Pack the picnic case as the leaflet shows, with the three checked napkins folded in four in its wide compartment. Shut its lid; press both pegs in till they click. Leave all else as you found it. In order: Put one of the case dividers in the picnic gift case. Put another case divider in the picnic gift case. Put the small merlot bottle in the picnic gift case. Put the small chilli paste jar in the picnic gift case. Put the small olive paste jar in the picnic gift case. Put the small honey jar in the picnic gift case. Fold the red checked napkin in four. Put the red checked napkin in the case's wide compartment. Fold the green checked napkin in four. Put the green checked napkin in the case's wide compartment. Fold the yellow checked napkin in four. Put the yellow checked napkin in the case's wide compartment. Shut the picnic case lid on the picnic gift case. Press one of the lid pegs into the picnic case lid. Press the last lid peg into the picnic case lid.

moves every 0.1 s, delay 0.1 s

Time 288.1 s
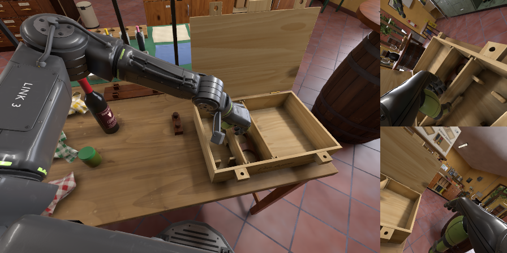C552 R624573309502590543505457590096t515488623i521606624m504606625r487607622l472604602e622580203 L533614334496597523400496497029t515475624i520432625m504432625r487431621l472429609e439537325 E510552

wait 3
L499490499t500509500i501491500m500491500r500491500l500491500
L499479499t500516500i501484500m500485500r500488500l500484500
L499468499t500514500m500486500r500487500
L497461499499499500500i500492500r500491500
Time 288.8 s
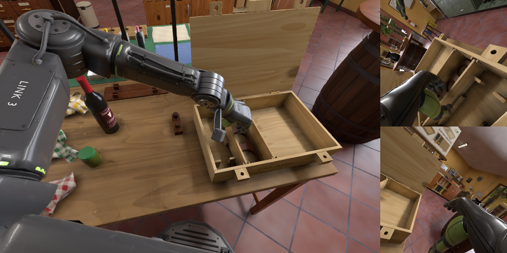C552 R624573309502590543505457590096t515488623i521606624m504606625r487607622l472604602e622580203 L533609334496597523400497497044t515483625i521424625m504424625r487424622l472420610e439535325 E510552

L490457500497494499500m500497500e487476492
L481456501494489498500r500498500e478476490
L471459502493488497500e468481488
L463464502493488497500
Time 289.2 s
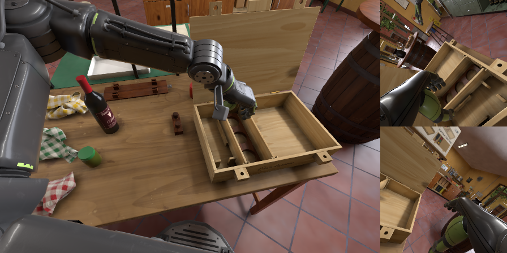C552 R623573309502590543505457590096t515488623i521606624m504606625r487607622l472604602e622580203 L529592335495598518401498488060t515491625i521416625m504416625r487415622l472413610e432525321 E510552

L459468503494488497500
L457471504494488498500
L456474504496488499500
L455476505497489499500e463495478
